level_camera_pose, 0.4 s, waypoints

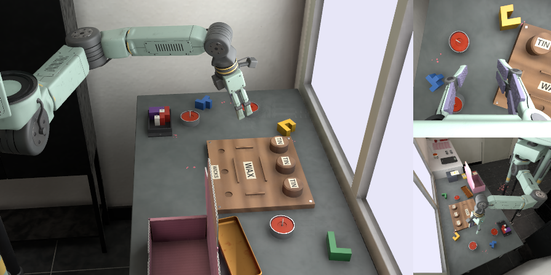R 97 820 1214, 26 95 18, 38 7 -92, 61. Base. Camera 1672, 0 61 79, 100 0 0
R524705553526595518538507408061 B500500500

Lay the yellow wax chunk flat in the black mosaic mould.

R556709547522597513550500413061
